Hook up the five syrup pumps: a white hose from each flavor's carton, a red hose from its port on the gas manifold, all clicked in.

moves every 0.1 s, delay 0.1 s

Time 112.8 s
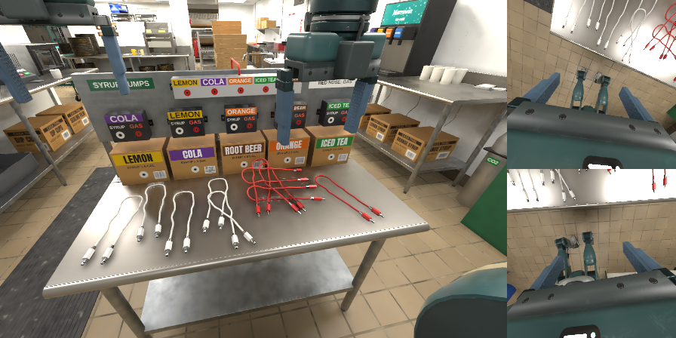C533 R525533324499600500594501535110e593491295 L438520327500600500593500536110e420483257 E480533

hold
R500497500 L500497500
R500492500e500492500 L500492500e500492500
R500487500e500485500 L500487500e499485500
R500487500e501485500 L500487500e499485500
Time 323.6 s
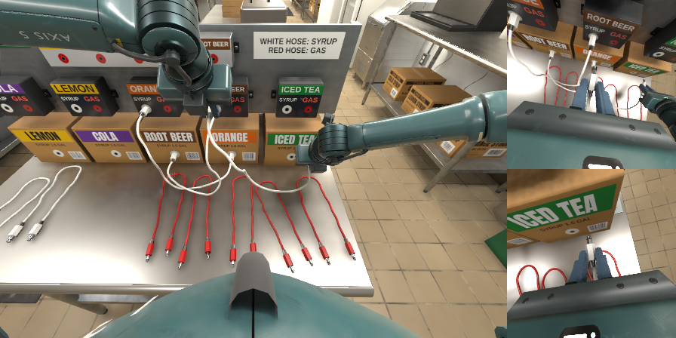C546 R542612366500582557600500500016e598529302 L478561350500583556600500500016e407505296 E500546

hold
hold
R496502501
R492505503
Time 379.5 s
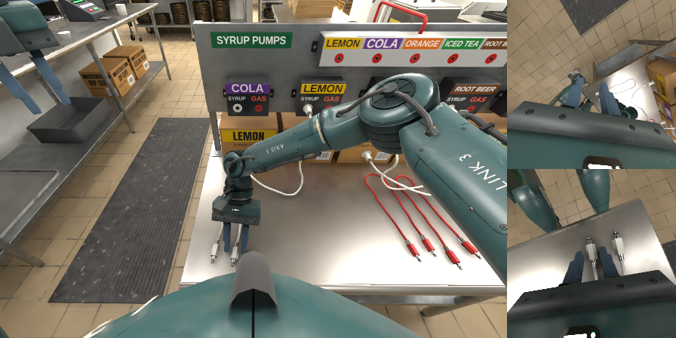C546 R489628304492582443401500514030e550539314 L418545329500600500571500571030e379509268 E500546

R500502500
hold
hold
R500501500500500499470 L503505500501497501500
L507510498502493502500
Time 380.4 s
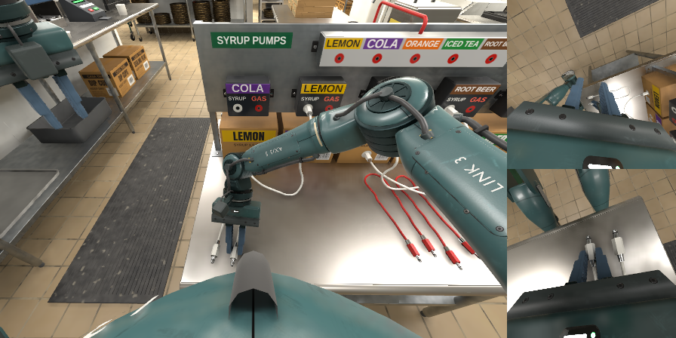C546 R489629304492582444401500514016e550539314 L425554328492600504550500586030e380508270 E500546

R501494500 L528534492504473509500e519487521
R502487500 L523527492503478507500e519490520
R508482499500498500500 L515517494501485504500
R518482497500496500500 L509510496501491502500
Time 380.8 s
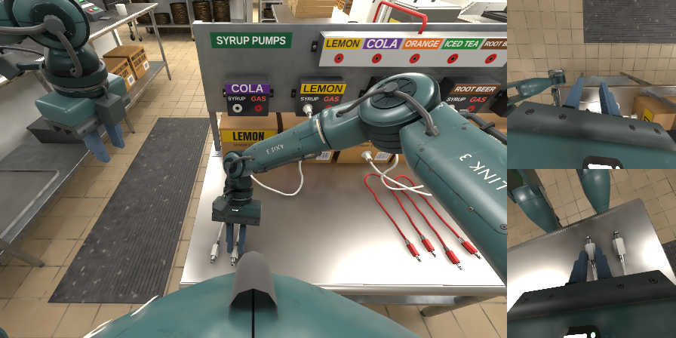C546 R490625304493582444401500513016e552535314 L436568324478598503517500599030e388504278 E500546

R533488495500494500500 L510510497501491502500
R545495494500491500500 L514515495500488504500
R550500493499490500500e536496498 L521522492499483506500
R551500493499490500500e541502496 L526527489499479507500
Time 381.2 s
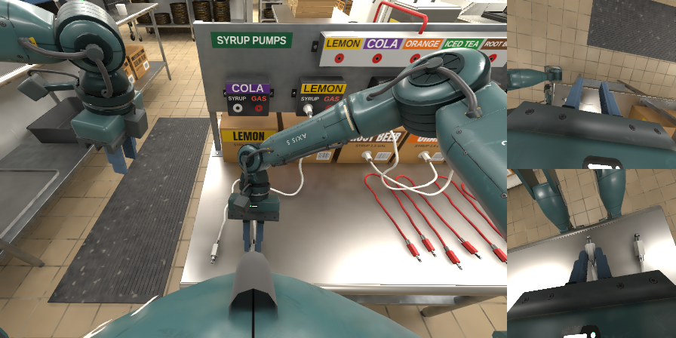C546 R505621302498583444400500502016e565530313 L441573322473596500500500600030e396503286 E500546

R551500493500490499500e541504494 L525525489500479507500
R551500492500490499500e542505491 L522521489500482506500
R548500493500490500500e539504489 L514514492499488503500
R544500493499491500500e535505488 L509510495499492502500
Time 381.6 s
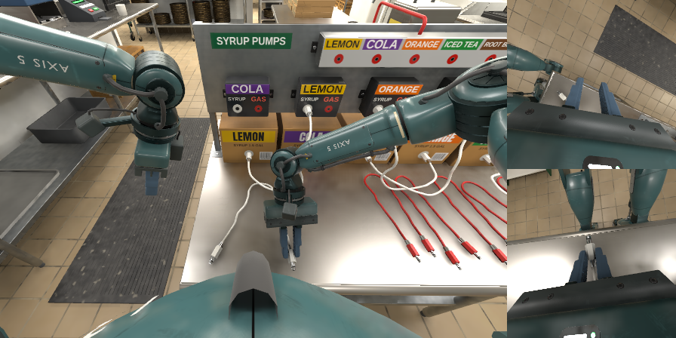C546 R527621299507582444401500488016e584532309 L451584317465593490472500596030e408503295 E500546

R532500495500493500500e528506489 L511510495499491502500
R520500497500496500500e516504493 L516515492498488503500
R509499499500498499500e507502497 L525523487497481505500
R503500500e503501499 L533530482496475507500
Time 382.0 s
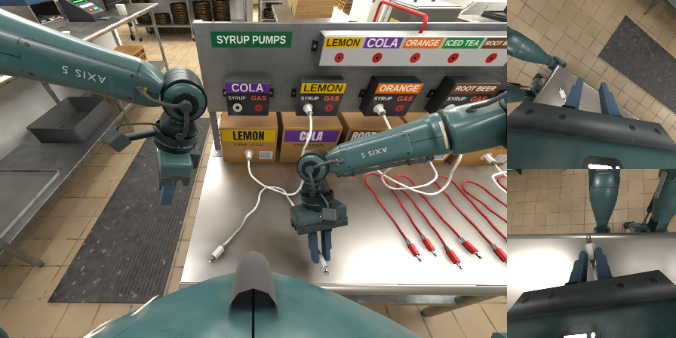C546 R540621297512582445402500479016e592533306 L457589314463591481456501590030e417506301 E500546

L539534479494472508500
L540536477493471507500
L533537481494476506500
L522534487496484503500
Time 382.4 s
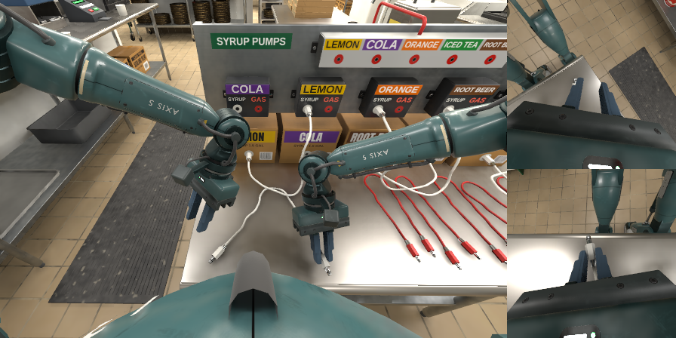C546 R540622297512582445402500479016e592534306 L474605305465584458424500564030e434519311 E500546

L511526494499492501500
L504518498500497500500
L501509500
hold
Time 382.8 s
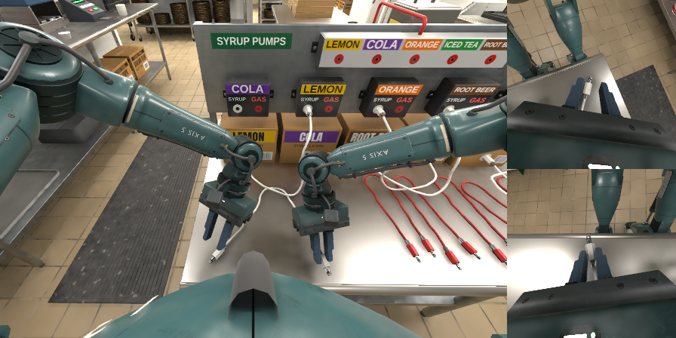C546 R540622297512582445402500479016e592534306 L478615302468582452417500556030e437526313 E500546

hold
hold
L500504501500501500500
L501510502499502501500
L502518503499504501500
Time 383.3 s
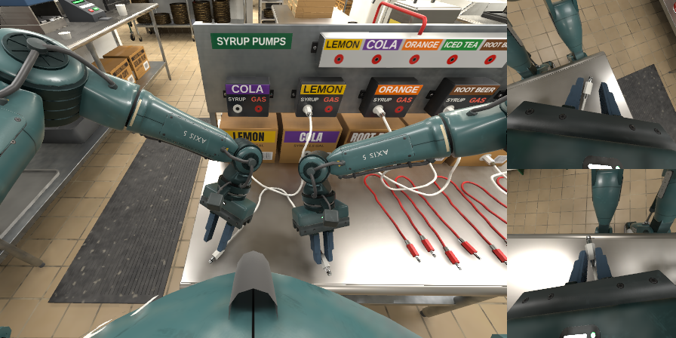C546 R540622297512582445402500479016e592534306 L478617303467581452418500557030e438527313 E500546

L503523504499505501500
L502524503499504501500e506524502
L500521501499503500500e501522501
Re502502499 L500516500e501514501
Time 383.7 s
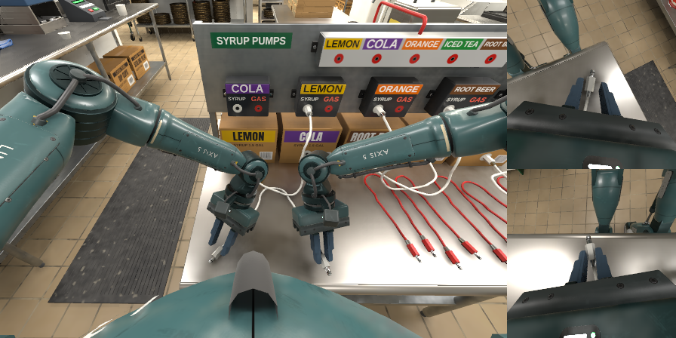C546 R540621297512582445402500479016e592534306 L479626304463580453421500562030e442536314 E500546

R500499500e500497500 L500511500
Re498496501
hold
hold
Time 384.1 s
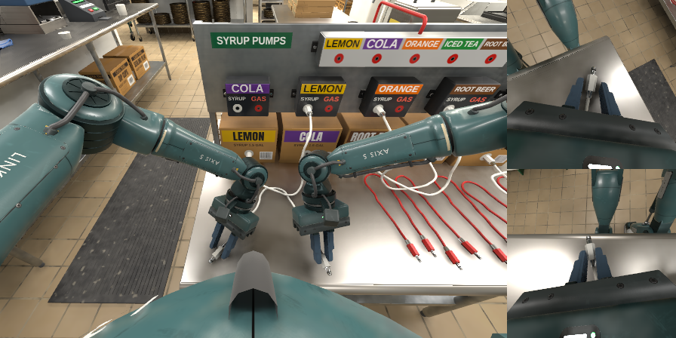C546 R540621297512582445402500479016e592534306 L479630304463580453422500562030e442539314 E500546

hold
L500501500500500500470
hold
hold
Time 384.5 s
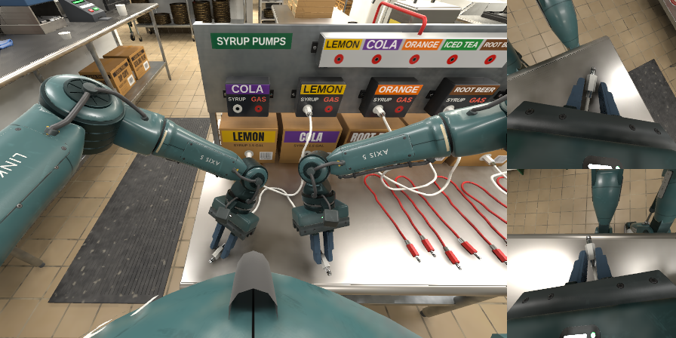C546 R540622297512582445402500479016e592534306 L479630304463580453422500562022e442538314 E500546

hold
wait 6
R501499501
R505497503500499500500 L498495500500501500500
R512493506500497500500 L495487502500502500500
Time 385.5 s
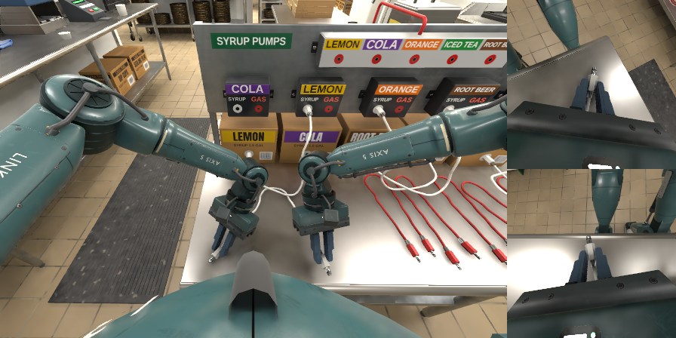C546 R540621297512582445402500479016e592534306 L479630304463580453422500562016e442538314 E500546

R523486510500493500500 L491472504500505500500
R533479514500487500500 L488461505500509500500
R538473514500476500500 L487457506501516500500
R538470513499466500500 L487458506500522500500
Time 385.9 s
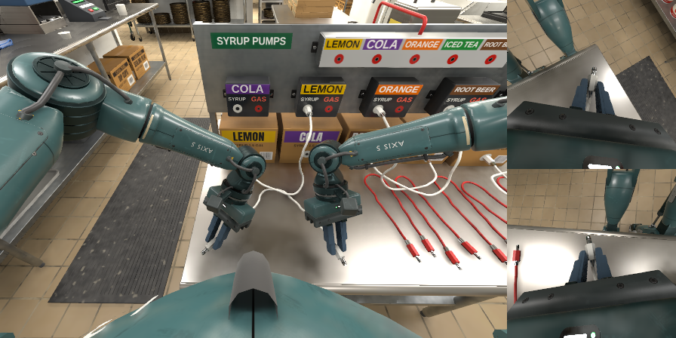C546 R550616301518582447405500468016e597530303 L475619305460581457427500568016e439530313 E500546

R533471510499462500500 L488464505500525500500
R527474508500461499500e503478492 L490472504500526500500
R522477508500461499500e502478492 L492475505500527500500
R519480510499461500500e505482490 L494475507500528500500
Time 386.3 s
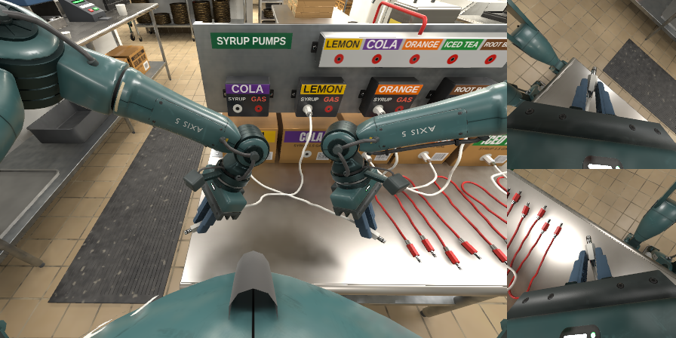C546 R565602306546582467442500419016e600518298 L470601308447581477461500592016e436515310 E500546

R515484514499461500500e507485490 L497475511500529500500
R511488518500460500500e506488491 L500475516500531500500
R506493523500460500500e506491492 L504474521500532500500
R501498527500460500500e507497493 L507475525500534500500
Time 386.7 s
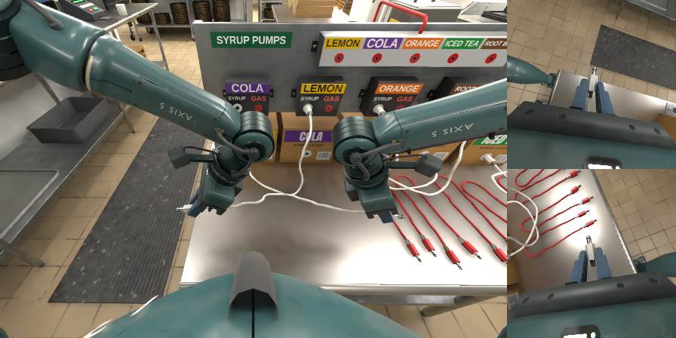C546 R571595313557582499498500400016e603513294 L469590314443582503505500600016e436507307 E500546

R497502531500460500500e511508494 L510475529500536500500
R493506533500461500500e516517494 L512474533500536500500
R489510537500461500500e515523495 L515474537500537500500
R486512540500461500500e515523494 L517474540500539500500
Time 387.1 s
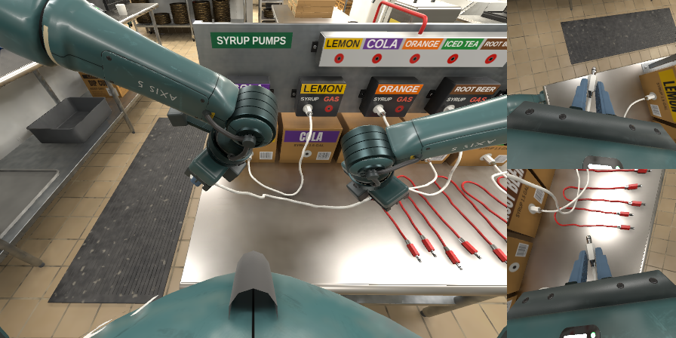C546 R570597326548582531555500416016e609519292 L474579327452582532556500583016e432501303 E500546

R484515544500460500500 L519476544500540500500e482493492
R482517548500460501500e509516496 L520479547500539500500e482498495
R482518551500463501500e506519499 L519487550500537500500e484507500
R483519554500467500500 L519495553500534500500
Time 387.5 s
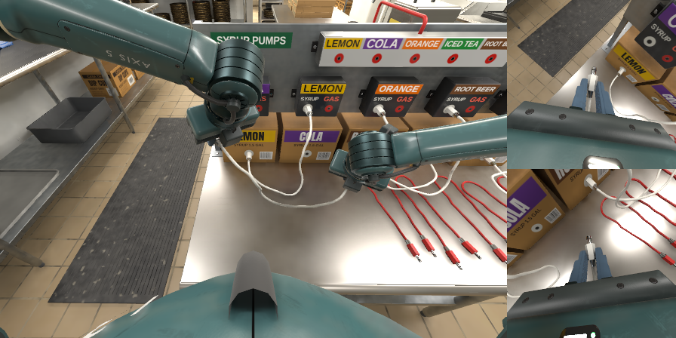C546 R563603346522582552592500461016e612527291 L482569347478582553592500538016e424500301 E500546

R485518550500474500500 L516502550500526500500
R487516543500481501500 L513507543500519500500
R491512531500488501500 L509509531500512500500
R495507519500494501500 L506507518500506500500
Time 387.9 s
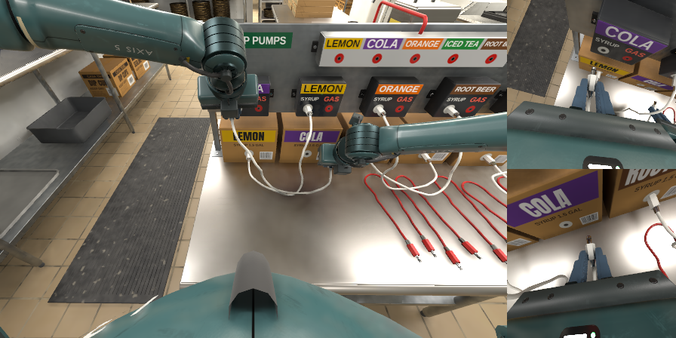C546 R557610366503582557600500496016e608530295 L489570367498582557600500503016e424507304 E500546

R497503509 L503504508500503500500
R499500503500499500500
hold
hold
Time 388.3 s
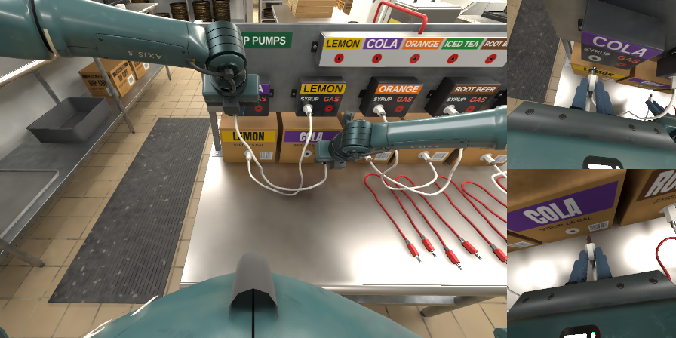C546 R556612370500582557600500500016e607531296 L490572370500582557600500499016e424509305 E500546

hold
R497503501
R492506503
R486509505
R482511507
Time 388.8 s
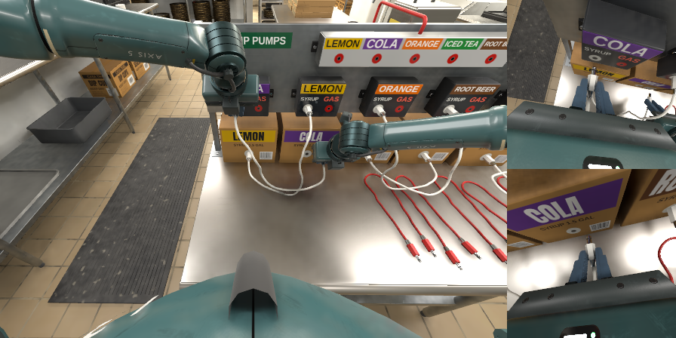C546 R553613371500582557600500500016e604532299 L490572370500582557600500499016e424509305 E500546

R483512509501500501500
R487511510
R493508510
R498505509
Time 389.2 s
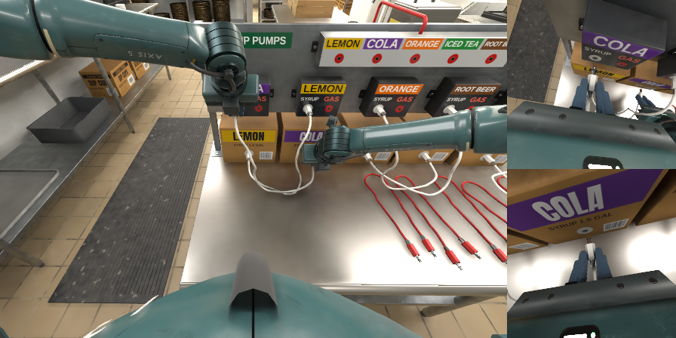C546 R547618375500582558600501500016e598536303 L490572370500582557600500499016e424509305 E500546

R500503508
R500501507
R500500507
R501500508501501499500
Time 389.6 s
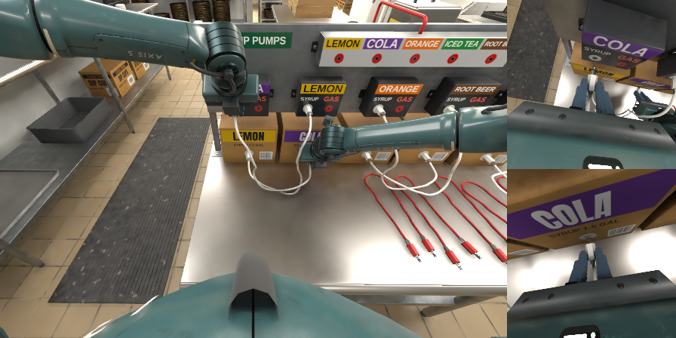C546 R547619378500582558600501500016e596537304 L490572370500582557600500499016e424509305 E500546

R501500506
R501500505501500500500
hold
hold
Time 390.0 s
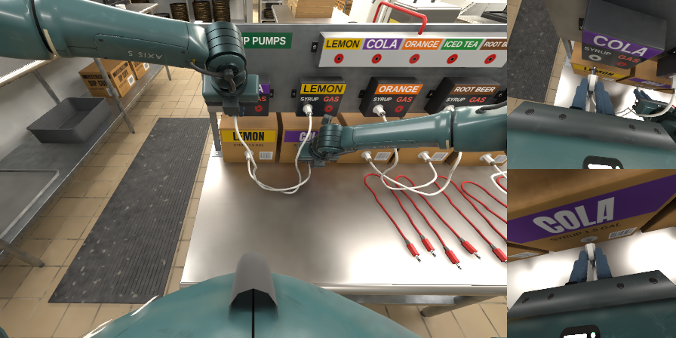C546 R547619379500582558600500499016e595537305 L490572370500582557600500499016e424509305 E500546

R501500506
R501499509
R501499512502500500500
R501499514
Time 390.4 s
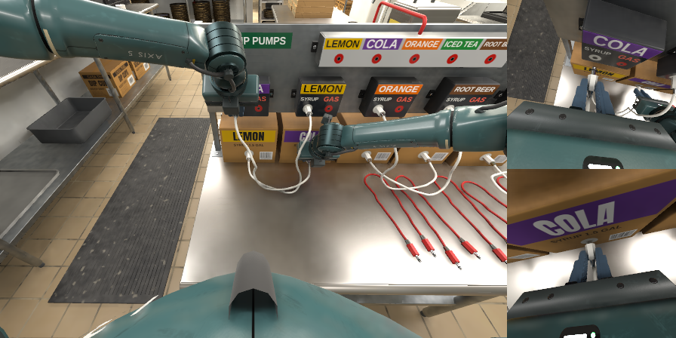C546 R547619380500582557600500499016e595537305 L490572370500582557600500499016e424509306 E500546

R501499516503500500500
R501499518503500501500
R501499517503500508500
R501499514504500515500
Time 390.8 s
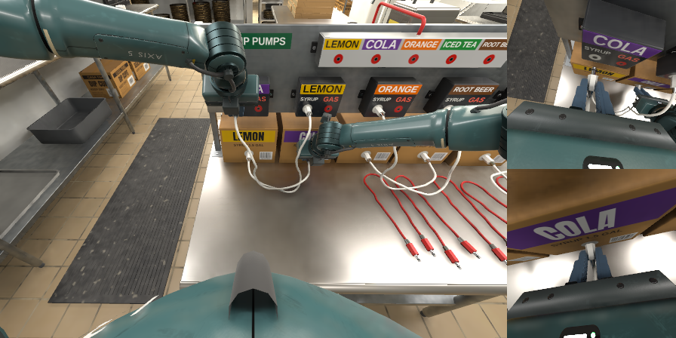C546 R547620382499582557600502499016e595538305 L490571370500582557600500499016e424509306 E500546

R500499514504501519500e515506492
R500499514503501517500e510507494
R500499514503501504500e500504500
R501499514504501490500e486498509
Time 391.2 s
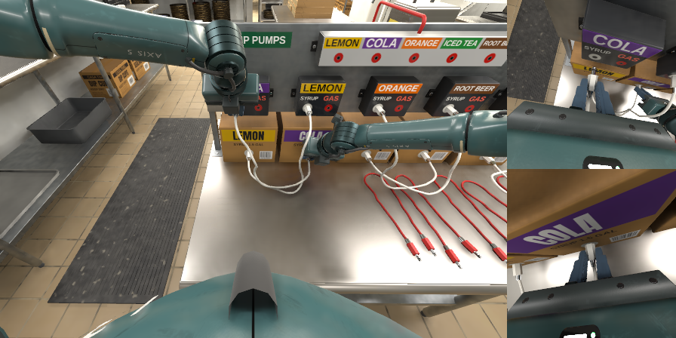C546 R547619382481580557597524499016e600539302 L490571370500582557600500499016e424509306 E500546

R501499514504500483500e479497513
R501498514504500482500
R500498514504500489500
hold
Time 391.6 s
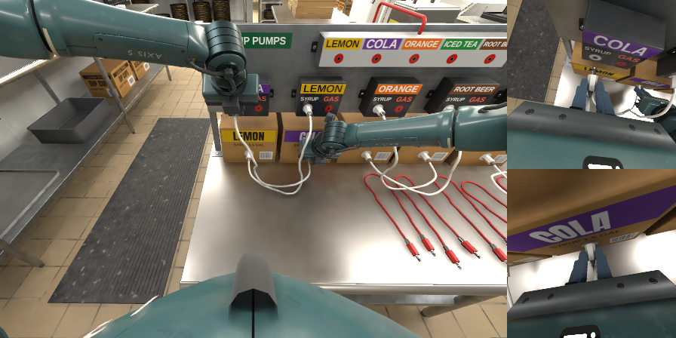C546 R547619382499582557600502499016e594537306 L490571370500582557600500499016e424509306 E500546

hold
R501499515504500507500
R501499515504500515500
R501499515504500519500
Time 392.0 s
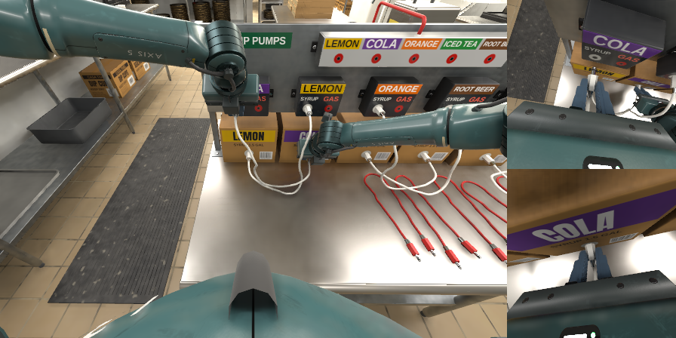C546 R547619382494582557600508499016e597538304 L490571370500582557600500499016e424509306 E500546

R501499515504501517500
R501499515504501503500
R501499515503501490500
R501499515503501483500
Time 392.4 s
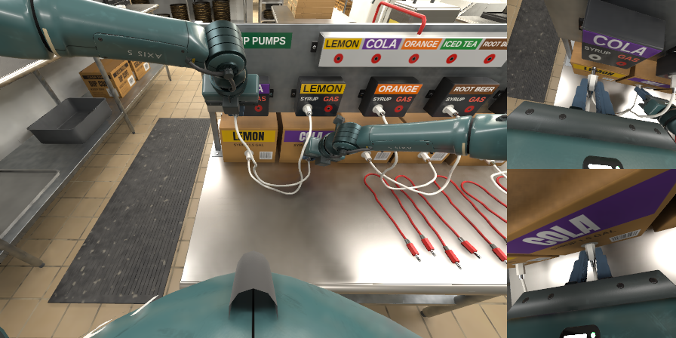C546 R547619382482580558597523499016e600539302 L490571370500582557600500499016e424509306 E500546

R501499514504500482500
R501499509503500488500
R501499504502500496500
R500500501
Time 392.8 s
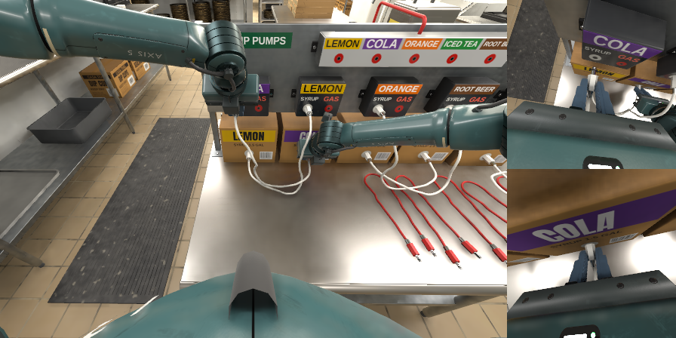C546 R547619382500582557600501499016e594537305 L490571370500582557600500499016e424509305 E500546

R500500499501500500500
R500500499
hold
hold
L500503502
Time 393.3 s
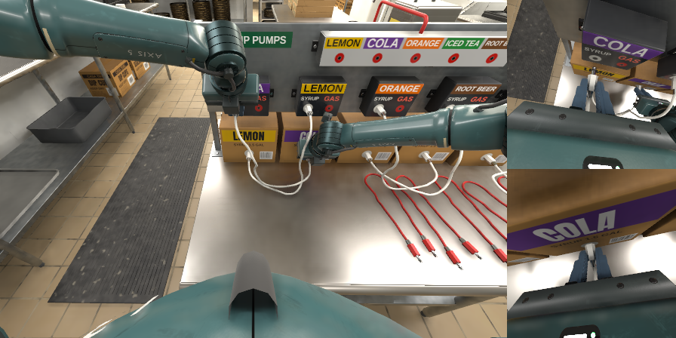C546 R547619381500582558600501499016e595537305 L490572370500582557600500499016e424508305 E500546

L501507505
L501510508
L500511511500501500500
L500509510
